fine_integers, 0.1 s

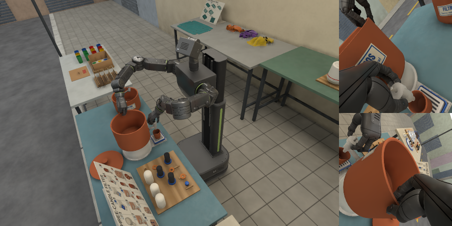R 581 -47 984, 29 2 -96, -6 100 0, 1, tips 13 30 104, 20 43 106, 5 43 105, -9 36 47, -18 35 43. L 406 48 892, -1 0 -100, -96 28 1, 30, tips 14 -18 104, 21 -61 106, 5 -62 105, -8 -34 53, -18 -33 48. Base. Camera 632 1046 1858, -25 -71 -66, -90 41 -11
58082,-4659,98410,-844,28449,136,53,1341,2991,10378,2038,4297,10571,506,4312,10471,-869,3602,4707,-1836,3512,4270,40633,4817,89233,18800,-25032,-141,3034,1447,-1816,10438,2059,-6056,10564,537,-6164,10519,-792,-3374,5262,-1796,-3292,4803,0,0,0

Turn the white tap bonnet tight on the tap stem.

58093,-4658,98415,-849,28444,131,0,2203,7709,6486,1006,1344,8571,298,1957,8743,-898,3546,4675,-1805,3510,4264,40763,4706,89277,25575,-18136,-30,4045,1362,-1377,10437,1959,-6756,10464,537,-6564,10519,-792,-3374,5462,-1819,-3295,4815,3,1,-1
